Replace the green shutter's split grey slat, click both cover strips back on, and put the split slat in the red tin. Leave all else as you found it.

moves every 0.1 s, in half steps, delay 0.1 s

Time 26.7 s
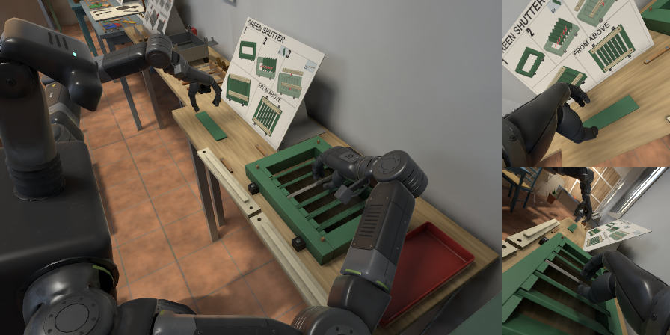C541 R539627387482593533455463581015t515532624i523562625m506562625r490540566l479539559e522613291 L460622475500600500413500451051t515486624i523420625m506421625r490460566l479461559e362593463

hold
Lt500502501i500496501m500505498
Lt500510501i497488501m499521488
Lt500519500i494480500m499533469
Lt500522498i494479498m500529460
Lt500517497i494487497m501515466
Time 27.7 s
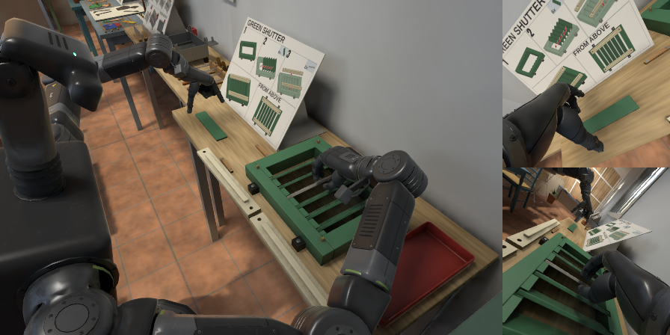C541 R539627387482593533455463581015t515532624i523562625m506562625r490540566l479539559e522613291 L460622475500600500413500451072t515512623i515395624m506455577r490460566l479461559e362593463

hold
hold
R495508504 Lt500496501i499504501
R493516509 Lt500490501i500510501
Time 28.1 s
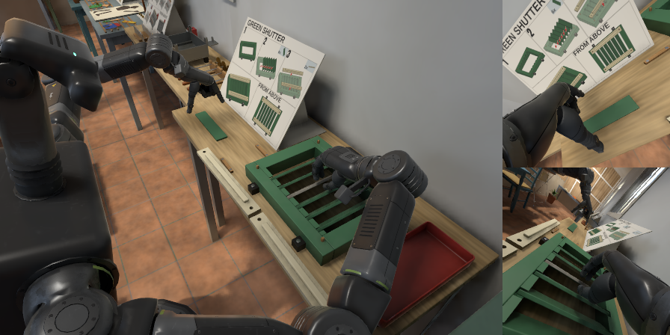C541 R539627387482593533455463581015t515532624i523562625m506562625r490540566l479539559e522613291 L460622475500600500413500451072t515512623i515396624m506456574r490460566l479461559e362593463

R490522513 Lt500488501i500512501
R492520512 Lt500488500i500510499
R492520512 Lt500489495i500510490
R491516510 Lt500488488i500512484
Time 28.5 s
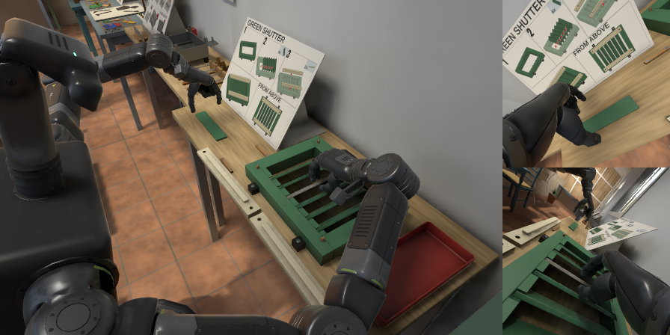C541 R538632390482593533455463581015t515532624i523562625m506562625r490540566l479539559e522615292 L460622475500600500413500451050t515498624i515410625m506456574r490460566l479461559e362593463

R494510507 Lt501487489i500509493
Lt501485496i501511500m500500498r500500498l500500498
Lt500500496i501500496m501500500r499500500l500500501
Lt499501494i500499492m500500501r500500501l500500501
